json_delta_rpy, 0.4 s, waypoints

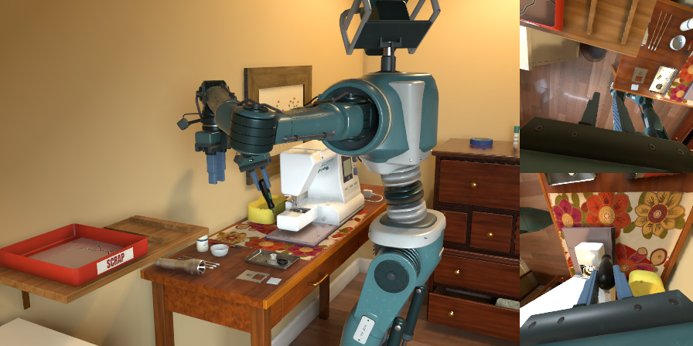R 511 -189 946, -27 -18 -95, 94 17 -30, 25. L 359 328 1095, 1 0 -100, 1 -100 0, 24. Base. Camera -365 1397 1382, 48 -85 -21, -87 -49 -2

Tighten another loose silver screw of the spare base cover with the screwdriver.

{"right": {"position": {"x": -0.9, "y": -0.6, "z": 1.0}, "rotation": {"roll": 16.1, "pitch": 2.5, "yaw": 49.0}, "grip": 0.00}, "left": {"position": {"x": -0.2, "y": -0.2, "z": -0.5}, "grip": 0.23}, "base": {"forward": -0.2, "left": 0.0, "turn_left": 0.0}}
